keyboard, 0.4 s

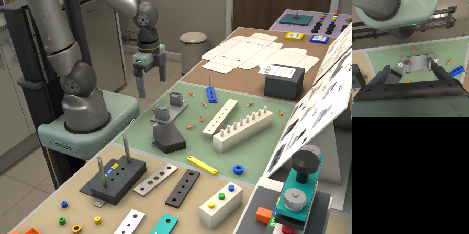R -102 511 996, 0 100 0, 51 0 86, 110. Camera 623, -3 54 84, 100 6 0

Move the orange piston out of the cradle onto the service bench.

> f35
